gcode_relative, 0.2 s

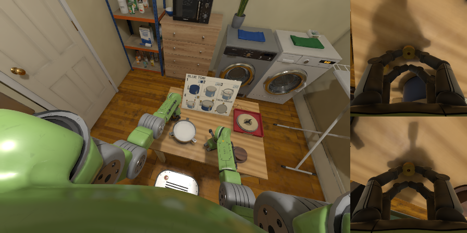R 401 -171 782, 0 0 -100, 54 -84 0, 20, tips 18 -18 147, 18 19 146, -18 5 142, -18 -7 142. L 569 151 782, 0 0 -100, 36 -93 0, 20, tips 19 18 146, 18 -18 146, -18 -6 142, -18 6 142. Base. Camera 99 17 1632, 49 13 -86, 26 -97 0

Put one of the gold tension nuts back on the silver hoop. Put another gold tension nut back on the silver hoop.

T1 G91 G1 X-0.4 Y1.4 Z12.5 A0.0 B0.0 C0.2 S5.9
T2 G91 G1 X-1.0 Y0.0 Z13.8 A0.0 B0.0 C0.0 S5.5
